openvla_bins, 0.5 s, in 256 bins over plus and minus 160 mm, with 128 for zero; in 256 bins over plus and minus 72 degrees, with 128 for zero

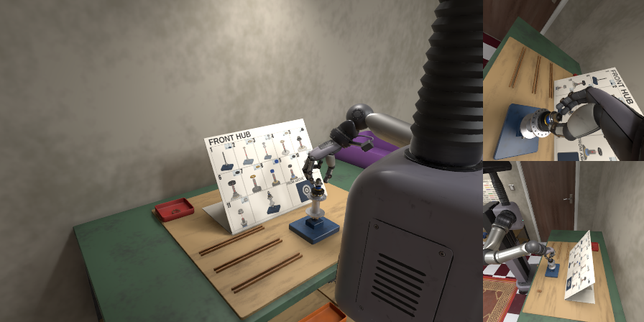R 219 52 861, 2 93 37, -100 1 3, 24, tips 13 21 105, 20 58 105, 5 58 105, -8 34 55. Base. Camera 549, -1 -93 -37

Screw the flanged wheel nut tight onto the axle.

128 128 128 127 36 92 77 128 128 128 128 128 128 128 128 128 128 128 128 128 128 128
